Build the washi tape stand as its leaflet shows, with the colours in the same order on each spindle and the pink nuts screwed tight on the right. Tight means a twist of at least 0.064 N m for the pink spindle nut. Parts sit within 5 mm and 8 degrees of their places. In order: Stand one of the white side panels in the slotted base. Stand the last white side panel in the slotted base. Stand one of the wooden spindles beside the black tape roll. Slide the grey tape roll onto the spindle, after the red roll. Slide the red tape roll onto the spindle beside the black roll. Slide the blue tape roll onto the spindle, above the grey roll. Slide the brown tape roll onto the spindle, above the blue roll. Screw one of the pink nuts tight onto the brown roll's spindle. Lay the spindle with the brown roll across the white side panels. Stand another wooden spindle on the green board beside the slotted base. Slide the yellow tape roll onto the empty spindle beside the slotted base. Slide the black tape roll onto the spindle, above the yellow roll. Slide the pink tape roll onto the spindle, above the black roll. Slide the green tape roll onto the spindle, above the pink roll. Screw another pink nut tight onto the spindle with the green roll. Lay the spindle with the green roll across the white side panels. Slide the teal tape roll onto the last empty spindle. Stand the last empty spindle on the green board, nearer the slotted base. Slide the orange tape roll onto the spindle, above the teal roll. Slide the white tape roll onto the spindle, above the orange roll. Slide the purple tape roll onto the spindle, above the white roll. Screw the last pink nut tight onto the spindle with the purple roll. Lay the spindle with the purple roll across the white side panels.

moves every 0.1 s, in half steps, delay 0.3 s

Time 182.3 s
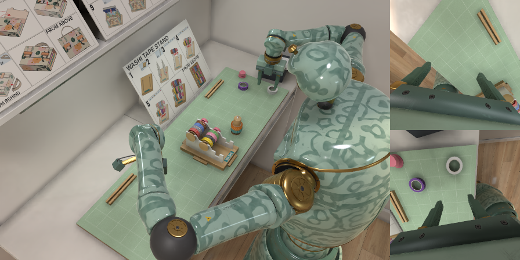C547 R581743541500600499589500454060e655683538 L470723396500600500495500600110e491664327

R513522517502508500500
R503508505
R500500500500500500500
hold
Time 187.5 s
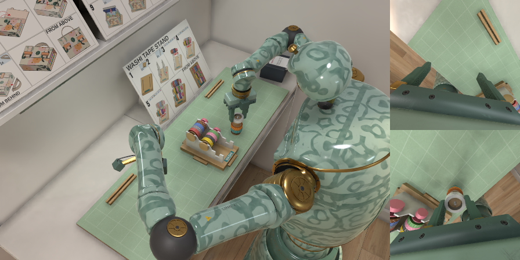C547 R543745489501600500593499537044e594687541 L470723396500600500495500600110e491664327

R500506500
hold
hold
R500502500500500500516
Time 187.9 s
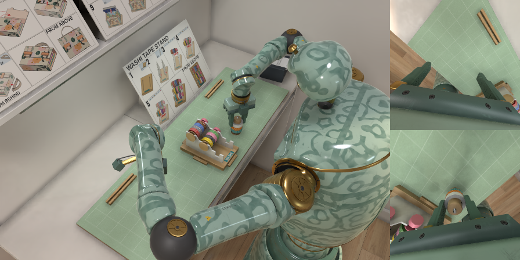C547 R543750489500600500593500537044e594689541 L470723396500600500495500600110e491664327

hold
hold
hold
R502488498
R502464500
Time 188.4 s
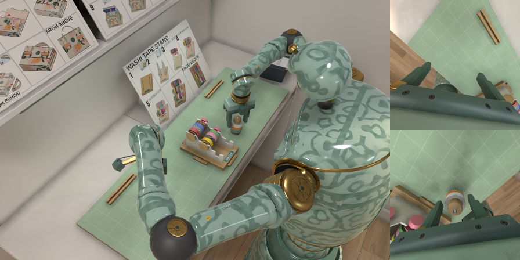C547 R543750489500600500593500537060e594689541 L470723396500600500495500600110e491664327

R501450504500502500500
R504454513500506500500
R508466534500514500500
R514482561500524500500
